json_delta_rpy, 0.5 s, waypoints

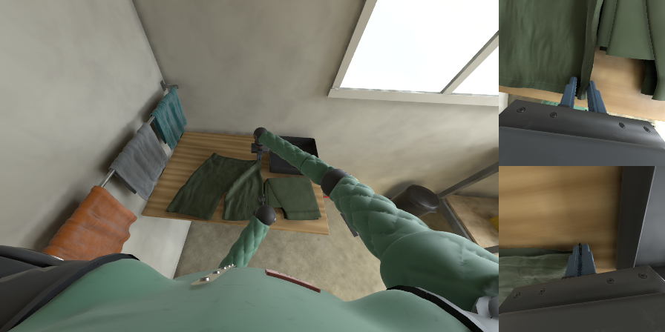R 881 14 824, 0 0 -100, 9 -100 0, 4. L 477 -33 796, 31 1 -95, 0 -100 -1, 21. Base. Head 6 52. Camera 136 7 1686, 61 6 -79, 10 -100 0

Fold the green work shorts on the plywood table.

{"right": {"position": {"x": 0.0, "y": -0.2, "z": 0.2}, "rotation": {"roll": -0.1, "pitch": 0.0, "yaw": 0.1}, "grip": 0.00}, "left": {"position": {"x": -0.3, "y": 3.6, "z": -3.0}, "rotation": {"roll": -0.4, "pitch": 0.4, "yaw": 0.0}, "grip": 0.06}, "base": {"forward": 0.2, "left": 0.0, "turn_left": 0.0}}
